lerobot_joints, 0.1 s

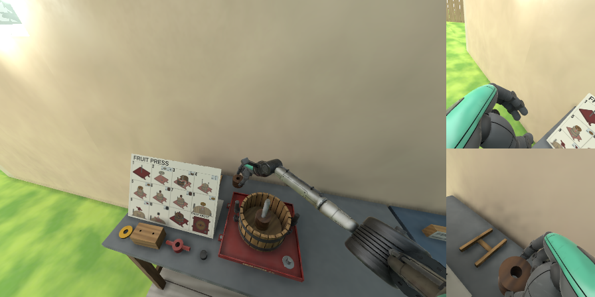R joints 40 28 -46 70 52 -42 29, 604 -119 119, -1 43 -90, 100 4 1, 31, tips 15 13 124, 15 74 125, 6 43 65, -10 41 57, -21 40 52. L joints 94 143 -102 125 106 -28 36, 286 523 350, 58 -49 -65, -64 -77 1, 28, tips 15 -25 124, 24 -68 126, 6 -68 125, -10 -40 66, -22 -39 59. Torso joints 400. Base. Camera 93 -6 676, 81 -5 -58, -6 -100 0
{"right_j1.pos": 40.0, "right_j2.pos": 28.0, "right_j3.pos": -45.7, "right_j4.pos": 69.5, "right_j5.pos": 51.5, "right_j6.pos": -42.4, "right_j7.pos": 28.7, "right_grip.pos": 32, "right_thumb_x.pos": 14.9, "right_thumb_y.pos": 13.0, "right_thumb_z.pos": 124.2, "right_index_x.pos": 15.0, "right_index_y.pos": 74.2, "right_index_z.pos": 125.1, "right_middle_x.pos": 6.4, "right_middle_y.pos": 43.5, "right_middle_z.pos": 64.8, "right_ring_x.pos": -9.6, "right_ring_y.pos": 40.9, "right_ring_z.pos": 57.5, "right_little_x.pos": -21.4, "right_little_y.pos": 40.2, "right_little_z.pos": 52.1, "left_j1.pos": 93.5, "left_j2.pos": 143.4, "left_j3.pos": -101.6, "left_j4.pos": 125.3, "left_j5.pos": 105.9, "left_j6.pos": -27.6, "left_j7.pos": 35.5, "left_grip.pos": 29, "left_thumb_x.pos": 15.0, "left_thumb_y.pos": -25.4, "left_thumb_z.pos": 124.3, "left_index_x.pos": 23.7, "left_index_y.pos": -68.2, "left_index_z.pos": 125.6, "left_middle_x.pos": 6.2, "left_middle_y.pos": -67.8, "left_middle_z.pos": 125.1, "left_ring_x.pos": -10.0, "left_ring_y.pos": -40.4, "left_ring_z.pos": 66.3, "left_little_x.pos": -21.6, "left_little_y.pos": -39.0, "left_little_z.pos": 59.4, "t1.pos": 400.1, "forward.pos": 0.0, "left.pos": 0.0, "turn_left.pos": 0.0}

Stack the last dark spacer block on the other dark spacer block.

{"right_j1.pos": 37.5, "right_j2.pos": 36.2, "right_j3.pos": -43.5, "right_j4.pos": 84.5, "right_j5.pos": 54.9, "right_j6.pos": -49.3, "right_j7.pos": 30.4, "right_grip.pos": 17, "right_thumb_x.pos": 15.8, "right_thumb_y.pos": 30.5, "right_thumb_z.pos": 122.0, "right_index_x.pos": 17.1, "right_index_y.pos": 56.3, "right_index_z.pos": 121.1, "right_middle_x.pos": 6.3, "right_middle_y.pos": 43.5, "right_middle_z.pos": 63.9, "right_ring_x.pos": -9.6, "right_ring_y.pos": 41.3, "right_ring_z.pos": 56.9, "right_little_x.pos": -21.3, "right_little_y.pos": 41.0, "right_little_z.pos": 51.2, "left_j1.pos": 93.5, "left_j2.pos": 143.3, "left_j3.pos": -101.6, "left_j4.pos": 125.2, "left_j5.pos": 105.9, "left_j6.pos": -27.5, "left_j7.pos": 35.6, "left_grip.pos": 29, "left_thumb_x.pos": 14.4, "left_thumb_y.pos": -24.8, "left_thumb_z.pos": 124.5, "left_index_x.pos": 23.7, "left_index_y.pos": -68.1, "left_index_z.pos": 125.6, "left_middle_x.pos": 5.5, "left_middle_y.pos": -67.7, "left_middle_z.pos": 124.8, "left_ring_x.pos": -10.1, "left_ring_y.pos": -40.3, "left_ring_z.pos": 65.6, "left_little_x.pos": -20.7, "left_little_y.pos": -39.1, "left_little_z.pos": 58.7, "t1.pos": 400.1, "forward.pos": 0.0, "left.pos": 0.0, "turn_left.pos": 0.0}
